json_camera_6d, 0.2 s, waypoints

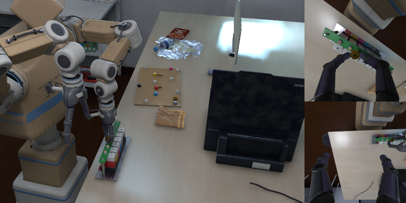R -234 73 1176, -2 84 54, 24 -52 82, 126, tips 0 -74 146, 0 74 147. L -178 145 1529, -3 84 54, -43 -50 75, 21, tips 0 19 146, 0 -19 147. Base. Camera 1094, 2 -84 -55
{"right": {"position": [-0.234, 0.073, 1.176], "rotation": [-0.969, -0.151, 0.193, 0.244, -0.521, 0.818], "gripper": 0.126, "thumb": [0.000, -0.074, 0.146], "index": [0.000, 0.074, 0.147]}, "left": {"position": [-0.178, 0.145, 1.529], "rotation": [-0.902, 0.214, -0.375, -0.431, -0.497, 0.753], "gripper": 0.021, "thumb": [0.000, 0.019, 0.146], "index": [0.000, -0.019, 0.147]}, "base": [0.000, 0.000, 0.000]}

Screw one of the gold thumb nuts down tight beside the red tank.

{"right": {"position": [-0.235, 0.080, 1.169], "rotation": [-0.969, -0.152, 0.193, 0.245, -0.526, 0.815], "gripper": 0.126, "thumb": [0.000, -0.074, 0.146], "index": [0.000, 0.074, 0.147]}, "left": {"position": [-0.179, 0.149, 1.523], "rotation": [-0.902, 0.217, -0.373, -0.431, -0.501, 0.750], "gripper": 0.007, "thumb": [0.000, 0.014, 0.145], "index": [0.000, -0.011, 0.145]}, "base": [0.009, -0.079, 0.000]}
